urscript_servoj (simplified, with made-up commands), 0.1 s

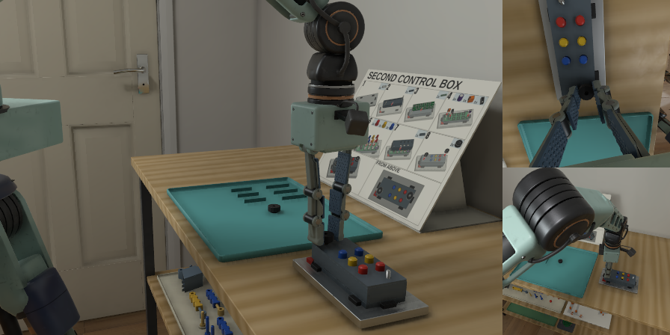R joints 12 56 29 82 -32 50 -111, 608 66 72, 0 0 -100, -67 -74 0, 23. Torso joints 398. Base. Camera 708 -655 338, -28 93 -24, 96 29 0
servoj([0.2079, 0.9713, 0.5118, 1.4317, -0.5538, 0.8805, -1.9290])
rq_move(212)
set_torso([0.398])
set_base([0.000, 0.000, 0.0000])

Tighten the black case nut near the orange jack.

servoj([0.1575, 0.9543, 0.4298, 1.4289, -0.4690, 0.8584, -1.6148])
rq_move(254)
set_base([0.000, 0.000, 0.0001])
